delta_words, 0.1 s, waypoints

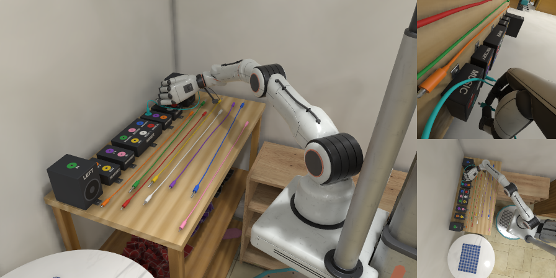R -216 700 1413, -80 36 49, -52 0 -85, 0, tips 24 59 154, 25 85 156, 9 64 88, -14 61 79, -32 60 72. Base. Camera 1620, 0 55 84, 100 -1 0

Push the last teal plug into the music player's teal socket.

R down 6 tipaway 0t502508496i501492497m500500500r500500500l500500500 B500500500
